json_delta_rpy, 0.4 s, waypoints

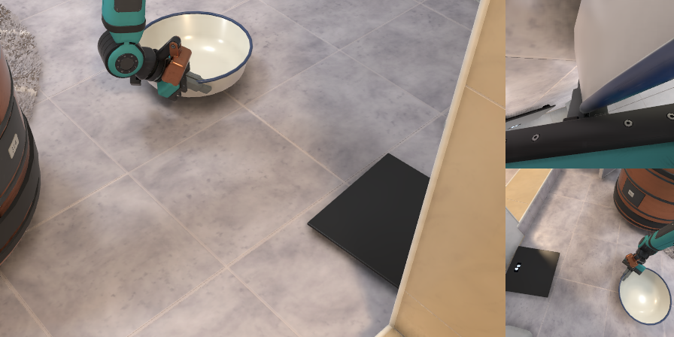R 147 685 72, 29 73 -62, -81 54 25, 3. Camera 1133 -64 1096, -51 46 -72, 67 74 1

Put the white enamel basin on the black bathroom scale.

{"arm": {"position": {"x": 13.9, "y": -0.4, "z": 54.3}, "rotation": {"roll": 0.0, "pitch": 1.1, "yaw": -0.2}, "grip": 0.00}}
